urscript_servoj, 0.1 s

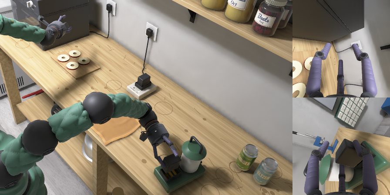R joints 8 35 23 76 -93 102 -13, 527 -489 131, -25 -95 -16, -83 30 -46, 70. L joints 11 -9 62 68 -135 42 38, 671 452 226, 77 60 -20, 16 13 98, 63. Torso joints 165. Camera -87 -807 1042, 58 47 -67, 70 -70 12
servoj([0.1410, 0.6090, 0.4093, 1.3288, -1.6165, 1.7752, -0.2279]) # right
rq_move(80) # right
servoj([0.1938, -0.1561, 1.0812, 1.1941, -2.3558, 0.7339, 0.6546]) # left
rq_move(97) # left
set_torso([0.165])

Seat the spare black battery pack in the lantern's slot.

servoj([0.1603, 0.6225, 0.4260, 1.3368, -1.6985, 1.8005, -0.1817]) # right
rq_move(103) # right
